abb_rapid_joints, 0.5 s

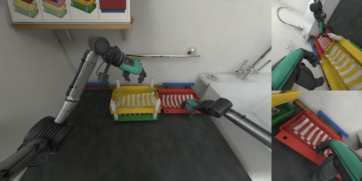R joints 10 62 -15 118 37 -59 37, 488 -308 24, 1 1 -100, 100 0 1, 54, tips 15 12 124, 24 82 126, 6 82 125, -10 40 66, -22 39 59. L joints 58 14 -28 106 55 -93 -47, 535 9 239, 42 -1 -91, 0 100 -1, 36, tips 15 -21 124, 24 -72 125, 6 -72 125, -10 -40 66, -21 -39 60. Torso joints 200. Base. Head 0 33. Camera 167 0 511, 73 0 -69, 0 -100 0
T_ROB_R: MoveAbsJ [9.9,61.9,-14.9,118.1,37.0,-59.3,37.3], vmax, fine, tool0;
T_ROB_R: g_MoveTo 54.3;
T_ROB_R: Set_thumb [14.6,12.4,124.3];
T_ROB_R: Set_index [23.6,81.5,125.5];
T_ROB_R: Set_middle [6.2,81.8,125.3];
T_ROB_R: Set_ring [-9.8,40.3,65.5];
T_ROB_R: Set_little [-21.6,39.4,59.1];
T_ROB_L: MoveAbsJ [57.5,14.1,-28.4,105.8,55.3,-93.3,-46.6], vmax, fine, tool0;
T_ROB_L: g_MoveTo 36.1;
T_ROB_L: Set_thumb [15.1,-21.2,124.4];
T_ROB_L: Set_index [24.1,-72.3,125.4];
T_ROB_L: Set_middle [6.5,-72.3,125.1];
T_ROB_L: Set_ring [-9.8,-40.1,66.2];
T_ROB_L: Set_little [-21.1,-38.8,59.8];
Set_torso [199.5];
Set_base [0.0,0.0,0.0];
Set_head [0.1,32.9];

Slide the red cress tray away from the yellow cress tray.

T_ROB_R: MoveAbsJ [-0.3,66.8,-9.0,123.6,36.1,-56.6,42.1], vmax, fine, tool0;
T_ROB_R: Set_thumb [14.7,12.9,124.3];
T_ROB_R: Set_index [23.5,80.9,125.5];
T_ROB_R: Set_middle [6.1,81.1,125.3];
T_ROB_R: Set_ring [-9.9,40.3,65.7];
T_ROB_R: Set_little [-21.4,39.4,59.2];
T_ROB_L: g_MoveTo 36.4;
T_ROB_L: Set_thumb [15.3,-21.2,124.4];
T_ROB_L: Set_index [24.1,-71.7,125.3];
T_ROB_L: Set_middle [6.4,-71.8,125.0];
T_ROB_L: Set_ring [-9.9,-40.2,65.6];
T_ROB_L: Set_little [-20.9,-38.7,59.9];
Set_base [0.2,0.0,0.0];
